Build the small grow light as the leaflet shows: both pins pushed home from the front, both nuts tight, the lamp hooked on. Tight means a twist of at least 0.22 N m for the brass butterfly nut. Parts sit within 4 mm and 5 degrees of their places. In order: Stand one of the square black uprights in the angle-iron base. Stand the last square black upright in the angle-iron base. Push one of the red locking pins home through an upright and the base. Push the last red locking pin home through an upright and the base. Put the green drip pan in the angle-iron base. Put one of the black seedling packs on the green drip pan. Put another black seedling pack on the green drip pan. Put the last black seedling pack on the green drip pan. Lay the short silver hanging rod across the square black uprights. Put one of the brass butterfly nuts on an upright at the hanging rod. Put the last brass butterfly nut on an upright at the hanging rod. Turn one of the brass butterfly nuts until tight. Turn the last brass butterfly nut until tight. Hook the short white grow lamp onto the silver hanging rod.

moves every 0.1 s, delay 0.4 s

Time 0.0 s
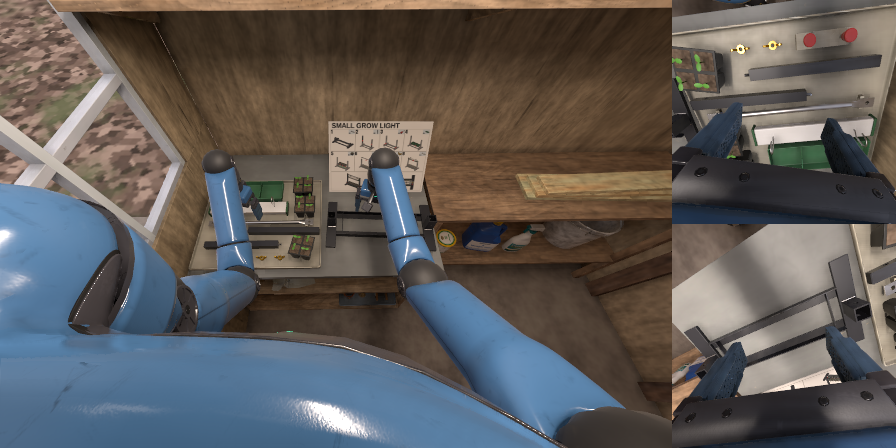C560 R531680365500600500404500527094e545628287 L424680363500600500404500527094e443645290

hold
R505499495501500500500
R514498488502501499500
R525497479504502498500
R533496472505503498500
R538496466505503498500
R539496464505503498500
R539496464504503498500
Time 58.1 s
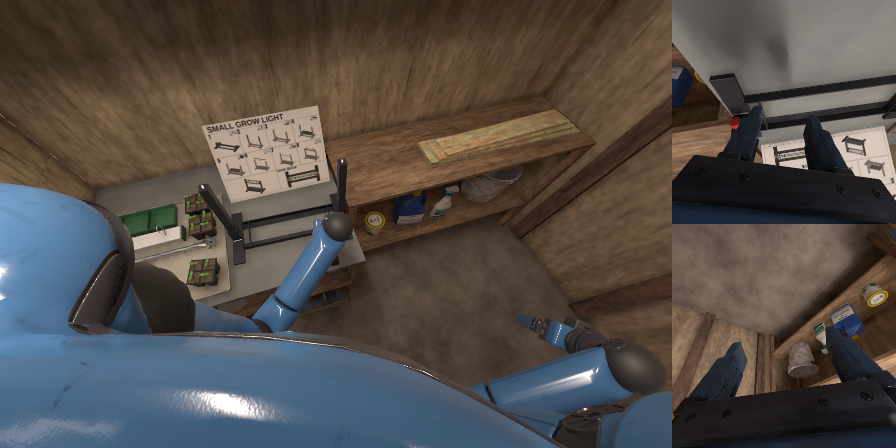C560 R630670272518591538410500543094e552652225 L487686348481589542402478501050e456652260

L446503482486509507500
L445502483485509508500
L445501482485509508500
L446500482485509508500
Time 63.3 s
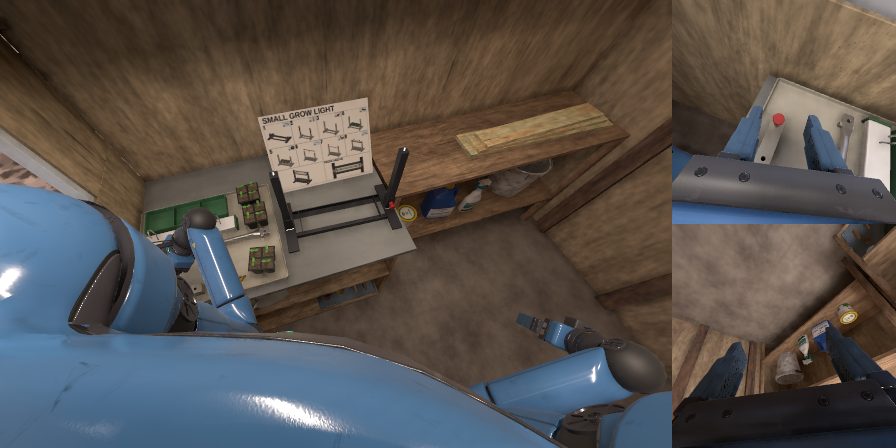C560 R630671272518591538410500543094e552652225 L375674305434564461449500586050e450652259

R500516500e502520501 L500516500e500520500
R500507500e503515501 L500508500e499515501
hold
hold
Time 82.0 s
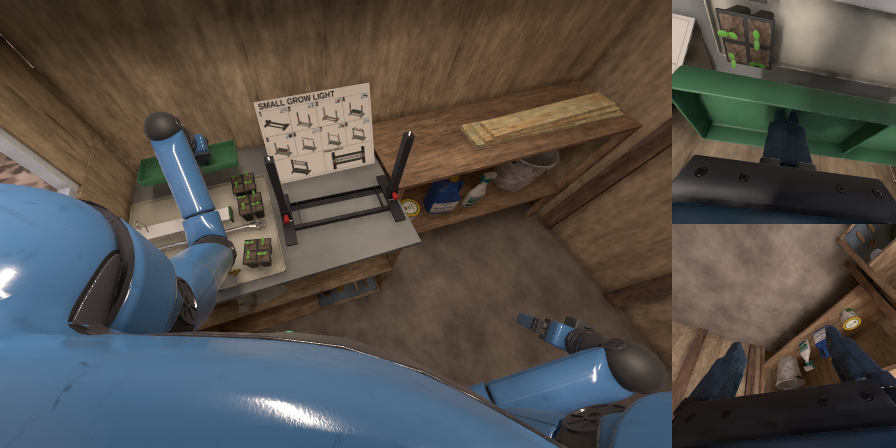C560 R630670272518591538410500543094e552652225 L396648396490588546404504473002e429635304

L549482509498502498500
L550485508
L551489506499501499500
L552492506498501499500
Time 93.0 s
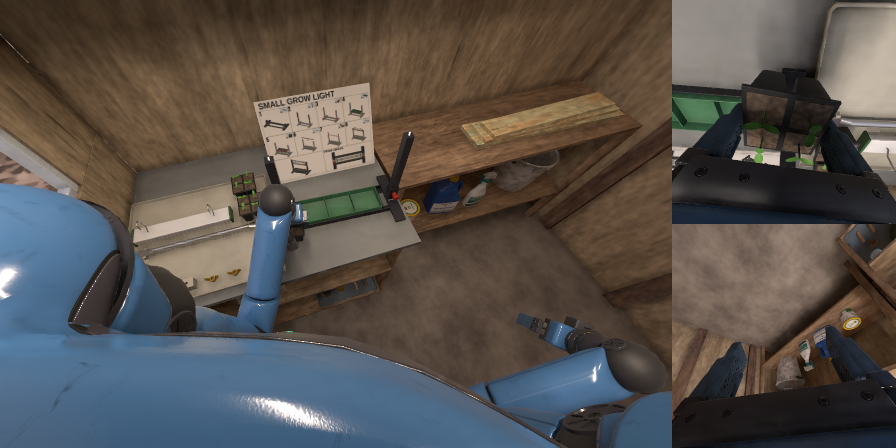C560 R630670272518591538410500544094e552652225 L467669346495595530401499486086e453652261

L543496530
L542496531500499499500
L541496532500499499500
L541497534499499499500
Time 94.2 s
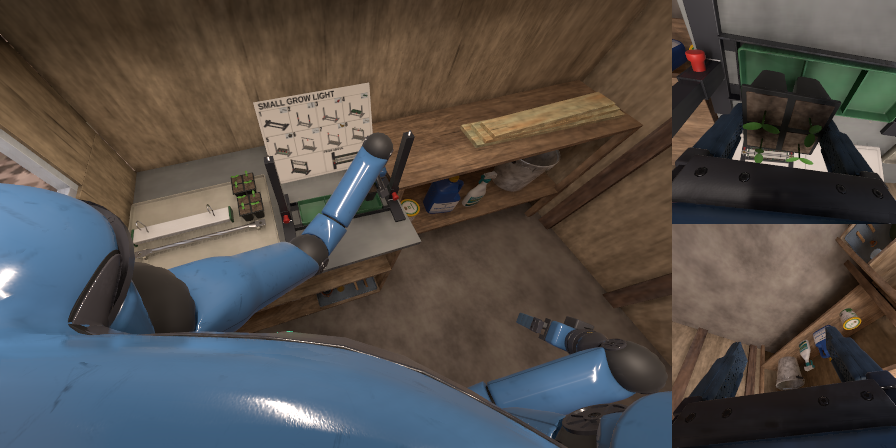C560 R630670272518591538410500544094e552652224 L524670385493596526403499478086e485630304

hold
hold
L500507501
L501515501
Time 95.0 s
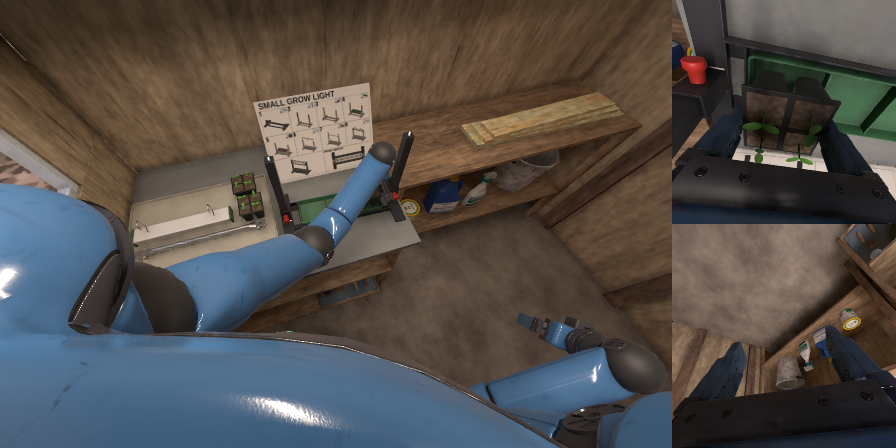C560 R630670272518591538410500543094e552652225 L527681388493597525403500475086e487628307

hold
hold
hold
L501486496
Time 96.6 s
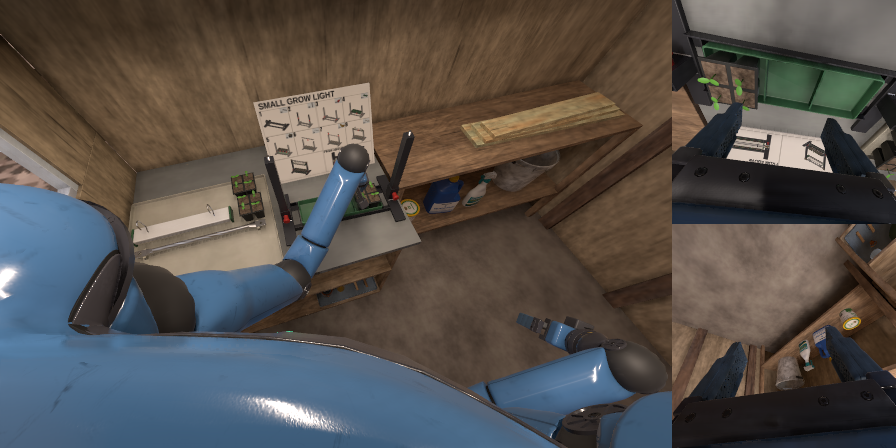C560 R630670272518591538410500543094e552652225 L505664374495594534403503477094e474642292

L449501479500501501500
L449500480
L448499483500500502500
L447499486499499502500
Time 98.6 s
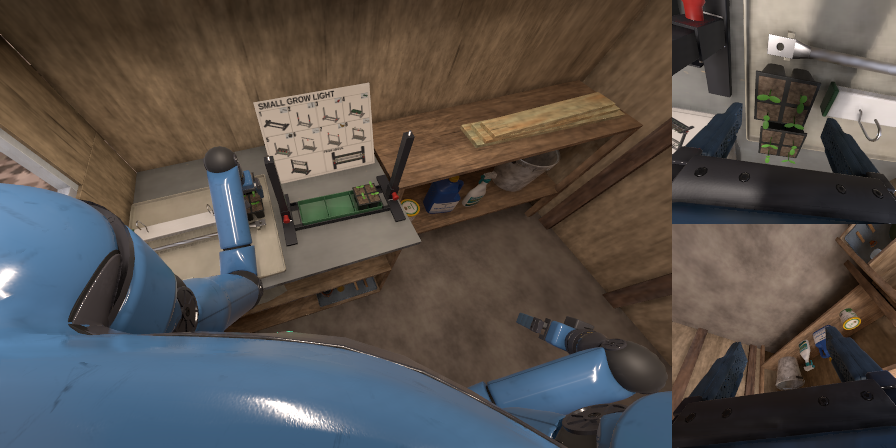C560 R630670272518591538410500543094e552652225 L424671373492597525405500470094e445646287

L498527507
L498522505
L499516504
L499508502
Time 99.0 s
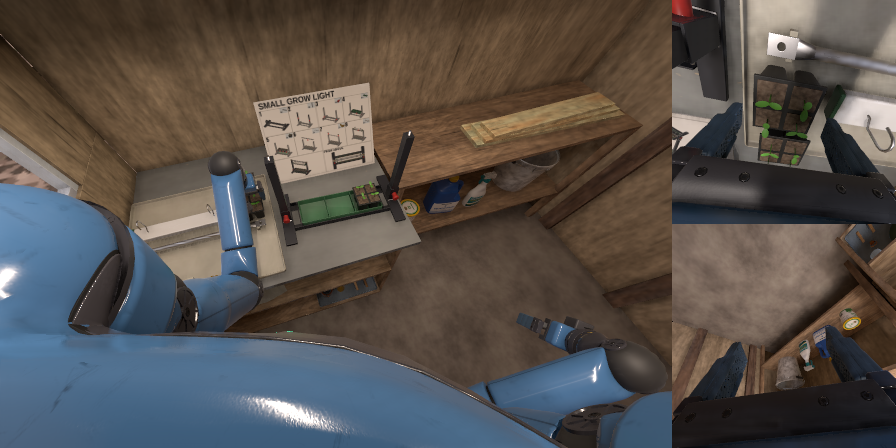C560 R630670272518591538410500543094e552652225 L424678376492597525405500470094e445646287

hold
hold
L500500500500500500460
L500500500500500500460
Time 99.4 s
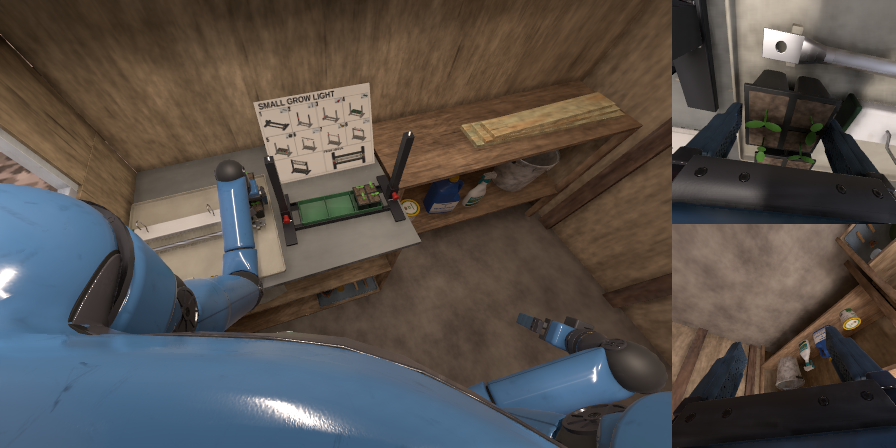C560 R630670272518591538410500543094e552652225 L424687378492597525405500470094e445646287

L500500500500500500460
hold
L500500500500500500460
L500499500500500500490
L500499499500500500490
L500500500500500500490
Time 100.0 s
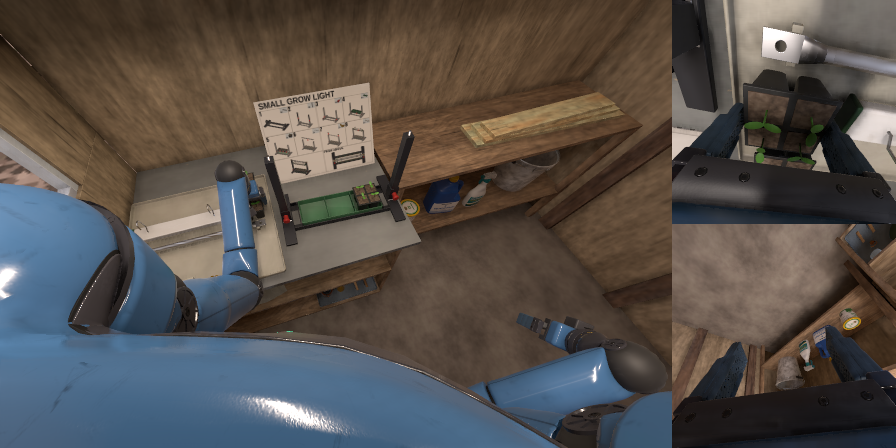C560 R630670272518591538410500543094e552652225 L424687378492597525405500470086e445646287

L500500500
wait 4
L500486500
L500473500
L500470500
L500474500
L500485500
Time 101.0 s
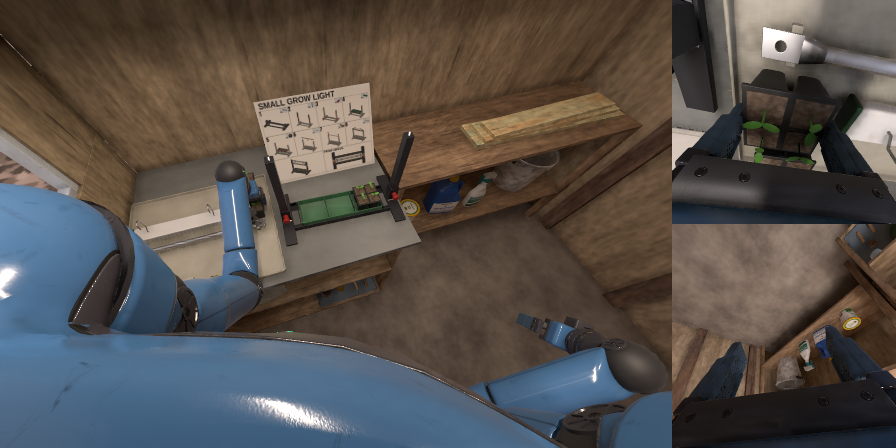C560 R630670272518591538410500543094e552652225 L424687378492597525405500470086e445646287

L500495500
L500499500
hold
L500499498
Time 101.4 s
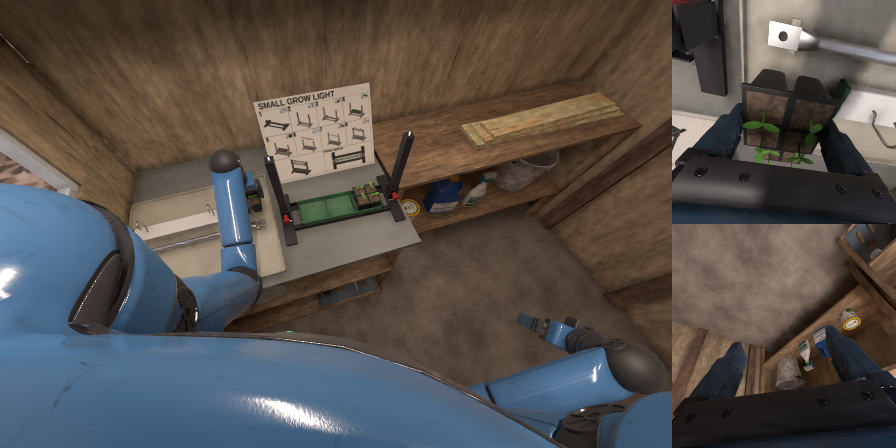C560 R630670272518591538410500543094e552652225 L424676378492597525405500470086e444645289

L501495488500501501500
L502491476501502501500
L507488464502503501500
L513486456502504502500
L521487455502504502500
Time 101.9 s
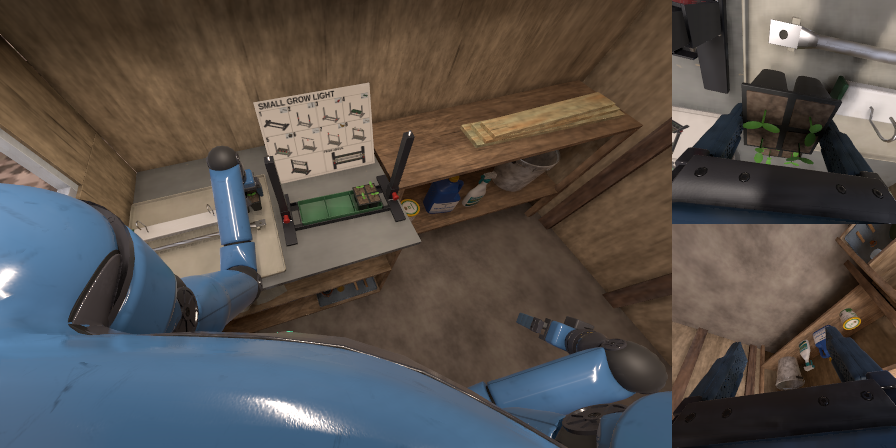C560 R630670272518591538410500543094e552652224 L424675377492597525405500470086e444645289

L530490459503504500500
L540493467502503500500
L546494476502503500500
L550496487502502499500
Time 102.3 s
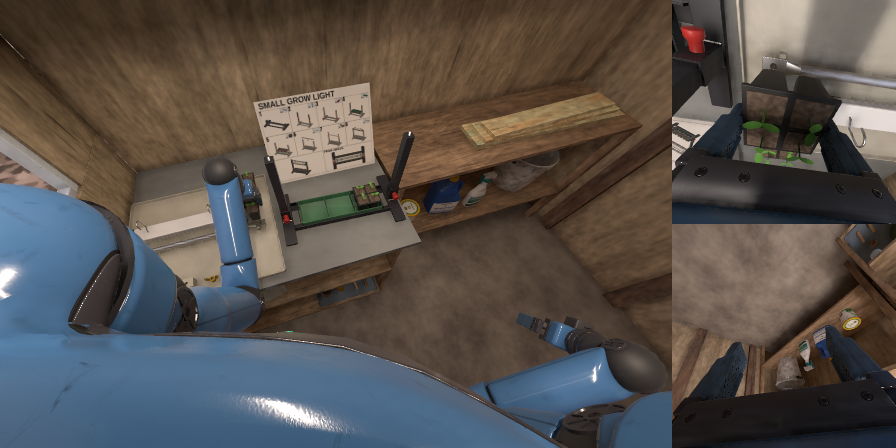C560 R630670272518591538410500543094e552652224 L427670363491596528403499474086e447649277

L553497496501501498500
L553498506500500498500
L552500514500500498500
L549502523499500498500
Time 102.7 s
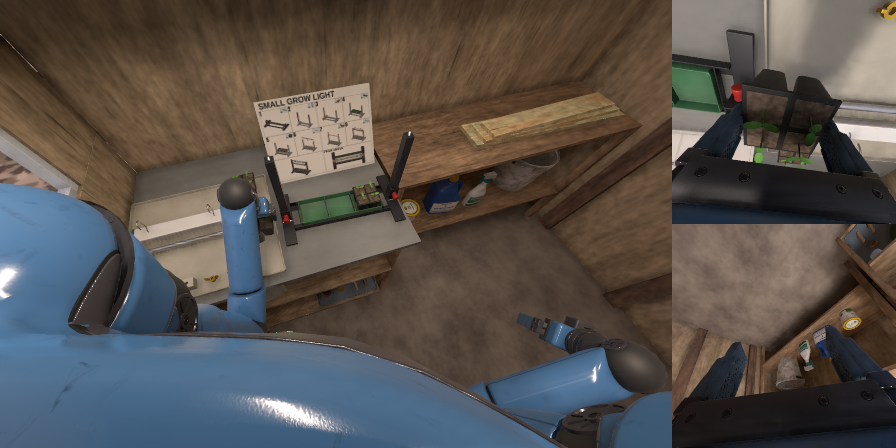C560 R630670272518591538410500544094e552652225 L443666348492594532402498479086e452652261

L544504531498499498500
L535508539498498499500
L524512544497498499500
L509515543496498500500
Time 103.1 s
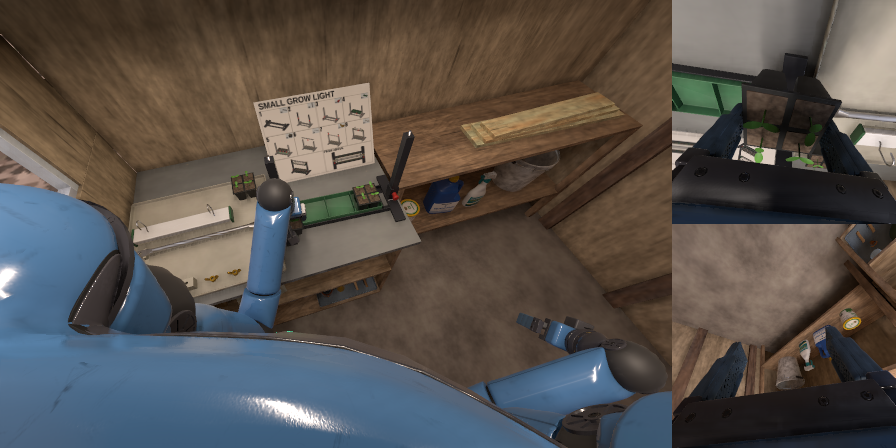C560 R630670272518591538410500544094e552652225 L466665350493594533402500479086e454652264

L497518539496498500500
L495521523
L497521508
L499513501500500500500
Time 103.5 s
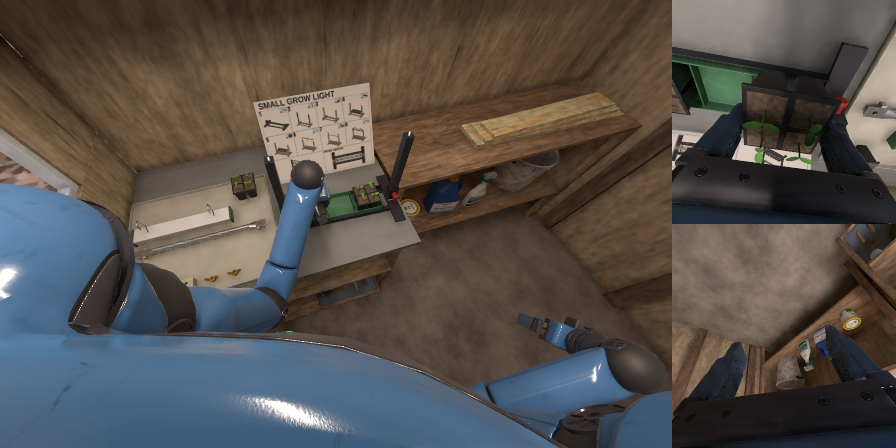C560 R630670272518591538410500543094e552652225 L481669366494596529403501477086e461648281

hold
L501500500
hold
L500500500
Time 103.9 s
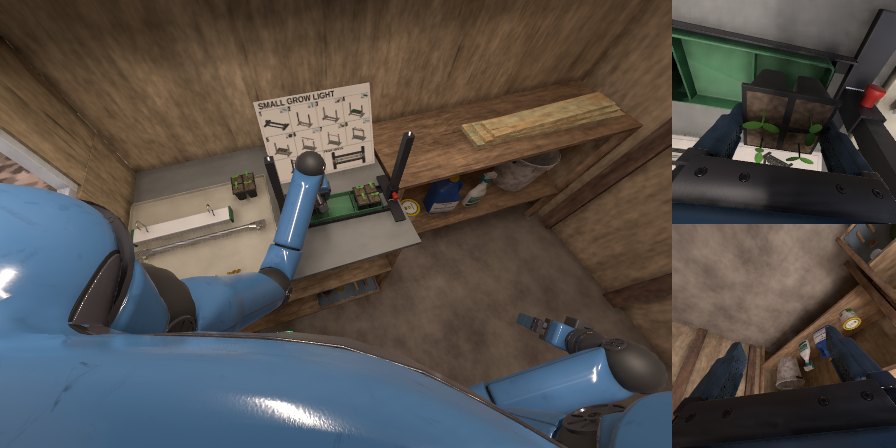C560 R630670272518591538410500543094e552652224 L480678376493597525403500475086e462645288

hold
L500503499
L500511499
L500516499501500500500
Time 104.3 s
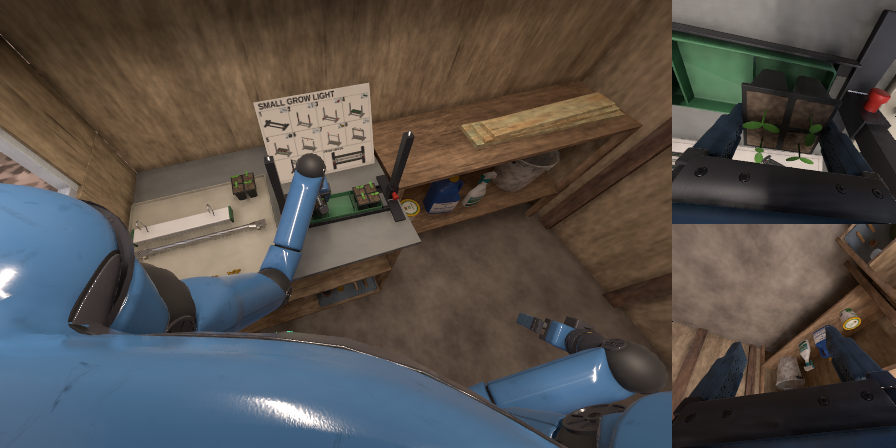C560 R630670272518591538410500543094e552652225 L480679376493597525403500475086e462645288

L500515500
L500510500500500500514
hold
hold
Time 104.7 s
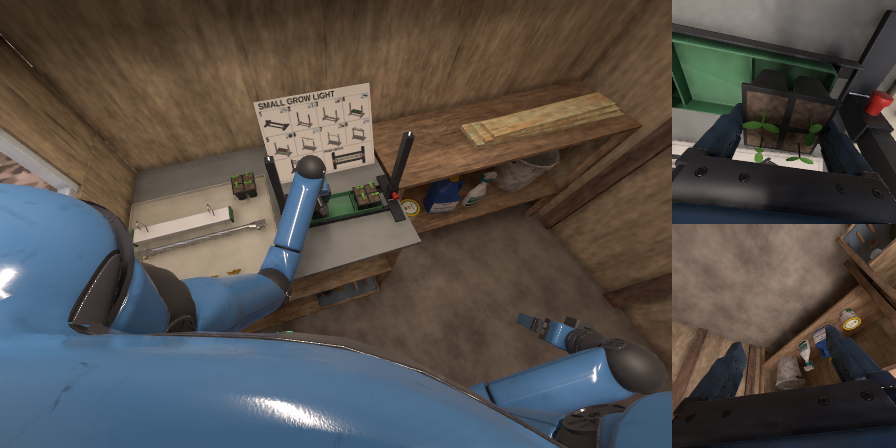C560 R630670272518591538410500543094e552652225 L480682376493597525403500475086e462646288

hold
hold
hold
hold
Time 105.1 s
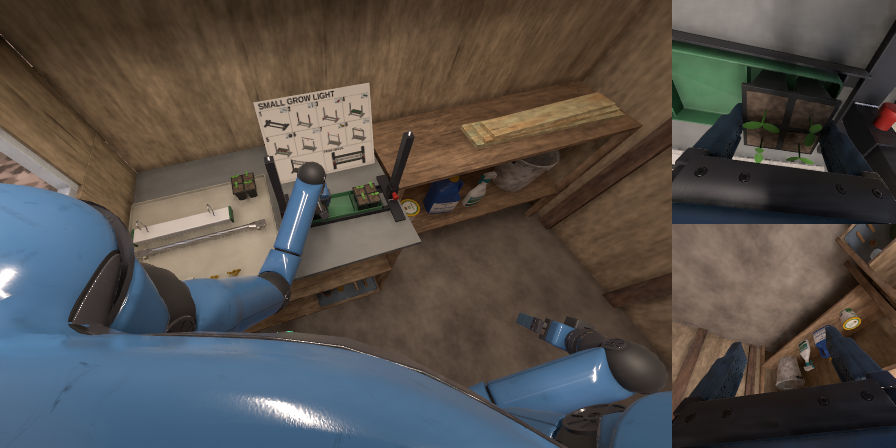C560 R630670272518591538410500543094e552652225 L480686376493597525403500475086e461646286

hold
L501488497
L502475493
L503467488501501500500
L502464483503503500500
L495469473505506500500
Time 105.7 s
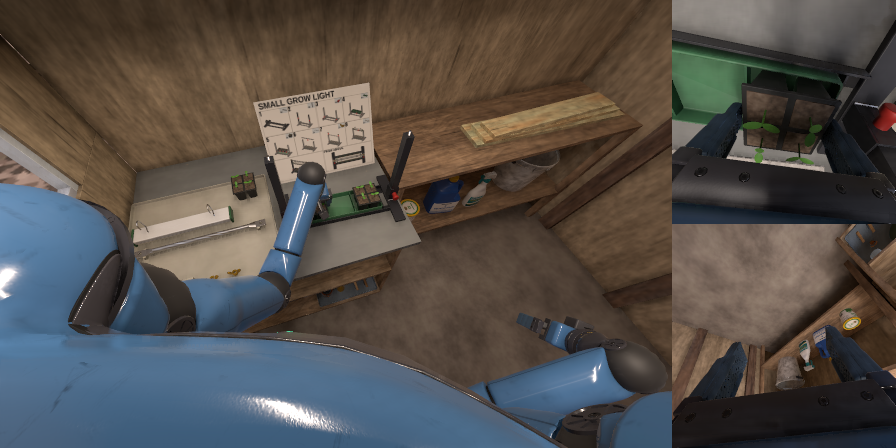C560 R630670272518591538410500543094e552652225 L480686376493597525403500475094e461646286

L486477465507509499500
L473485465507509499500
L462492470506507500500
L455498478503504500500
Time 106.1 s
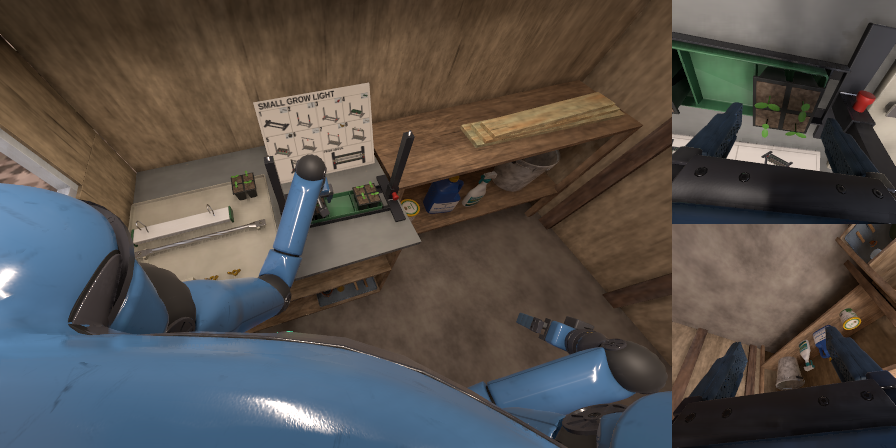C560 R630670272518591538410500543094e552652224 L481673371494596528403501477094e461647284

L451501486501502500500
L450502494
L449502500499500501500
L450501508498499501500
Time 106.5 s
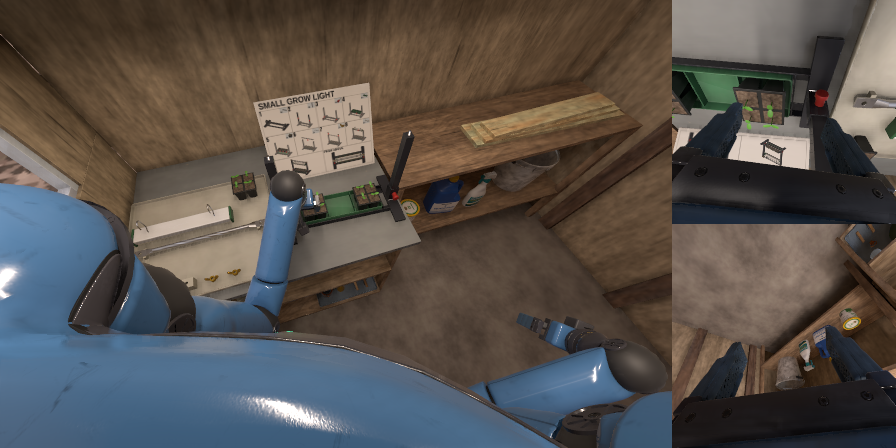C560 R630670272518591538410500543094e552652225 L470666357499592538401503490094e455651267

L451500516497497501500
L455498525496495501500
L460497532495494501500
L468497539495494501500
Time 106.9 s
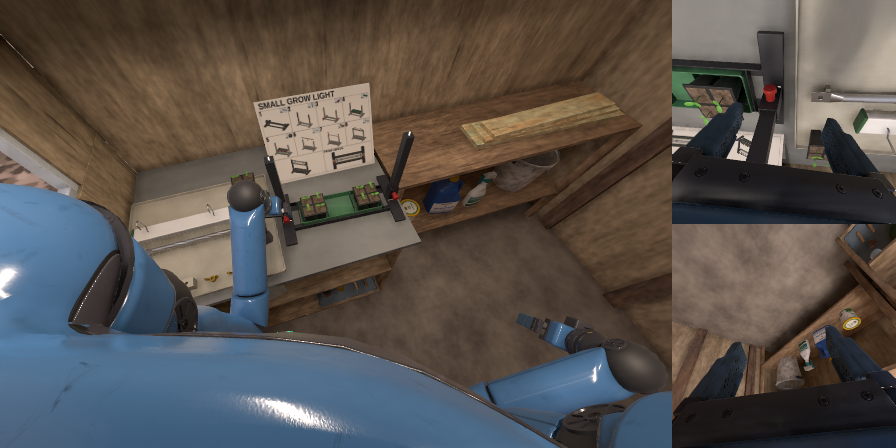C560 R630670272518591538410500543094e552652225 L448666353500592539400504492094e452652261

L474498543496494501500
L479501546496493501500
L484504547497493501500
L487508545498494501500
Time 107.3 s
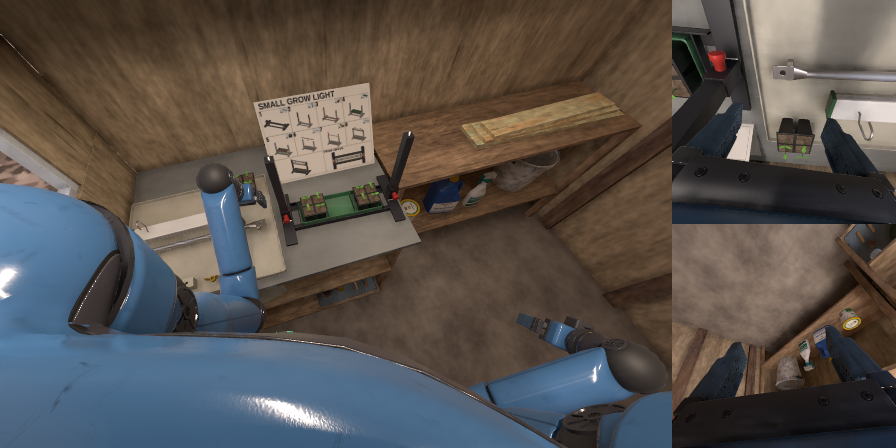C560 R630670272518591538410500543094e552652225 L428665363498594533401502486094e447650276

L489511540499494501500
L493511530500496500500
L496509520500497500500
L498505510
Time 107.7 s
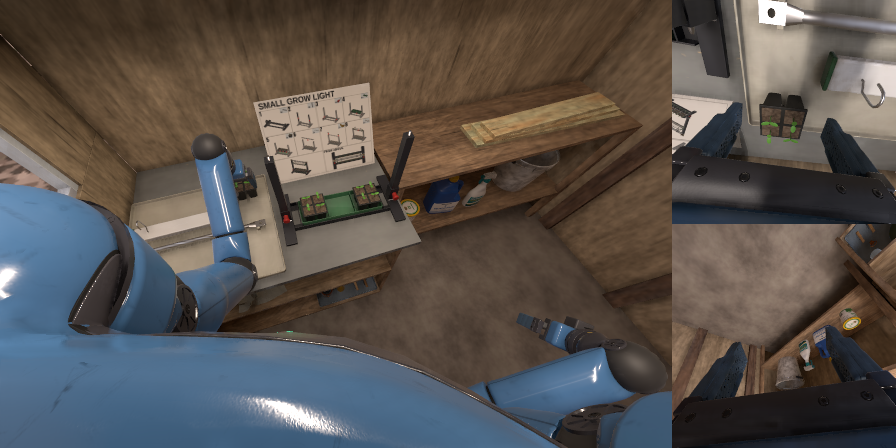C560 R630670272518591538410500543094e552652225 L418666383494596527403501476094e441642297

hold
hold
hold
L499512503
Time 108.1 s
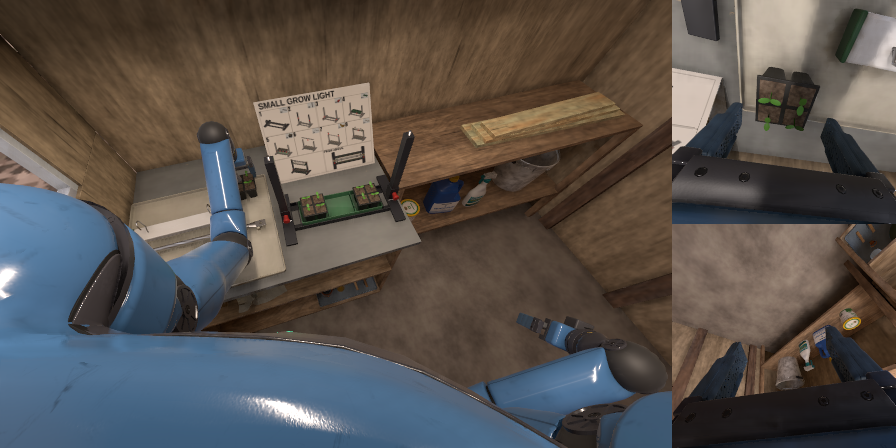C560 R630670272518591538410500543094e552652224 L414671396492597524405500470094e438635307

L498524505
L497528506
L497526507
L498521506
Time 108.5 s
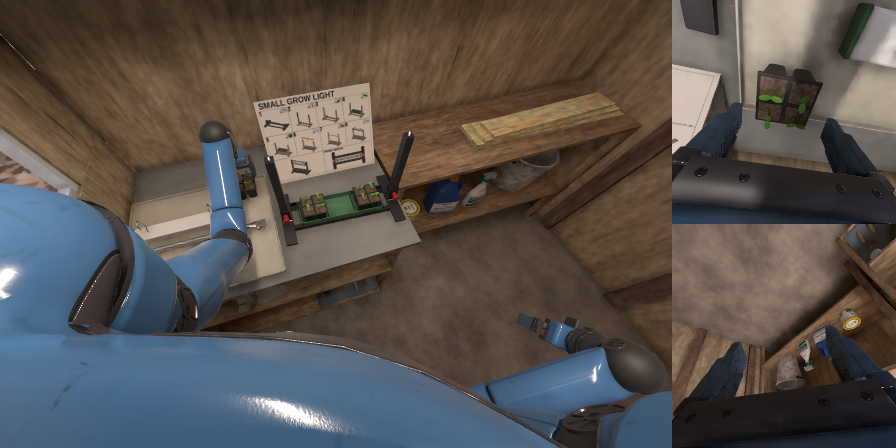C560 R630670272518591538410500543094e552652225 L414671397492597524405500470094e438634308

L499515504
L500508502
hold
hold
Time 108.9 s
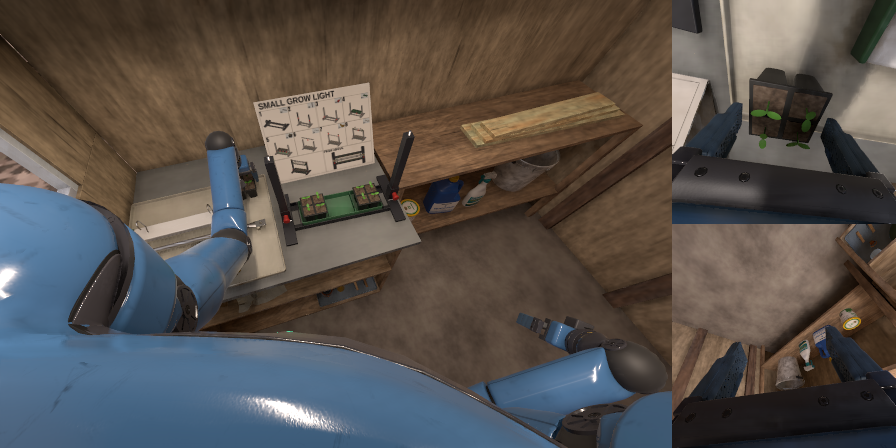C560 R630670272518591538410500543094e552652224 L413683400492597524405500470094e438634309

L500499499500500500460
L500499499500500500460
L500500500500500500460
hold
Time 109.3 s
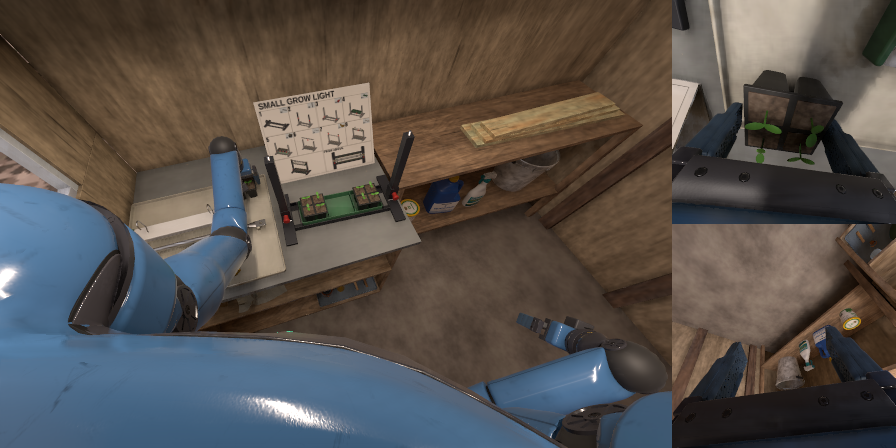C560 R630670272518591538410500543094e552652225 L413687401492597525405500470094e438633310

L500500500500500500460
L500499500500500500490
L500499500500500500490
L500500500501500500490
hold
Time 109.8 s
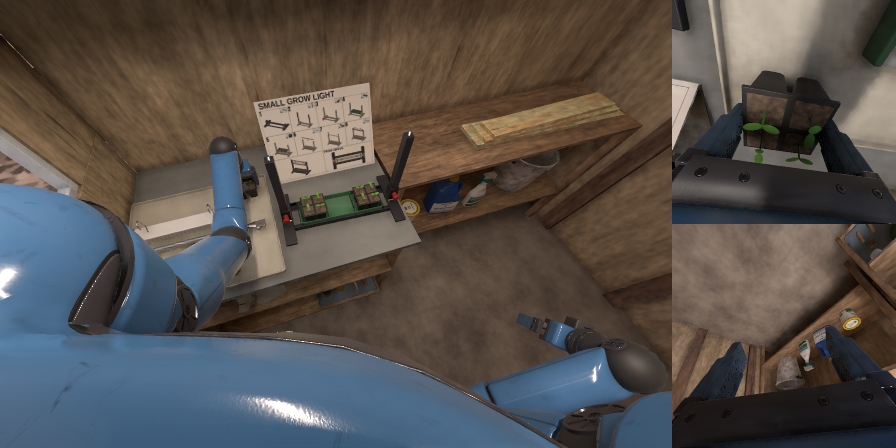C560 R630670272518591538410500543094e552652225 L413687401492597524405500470086e438633309

hold
hold
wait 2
L500486500
L500473500
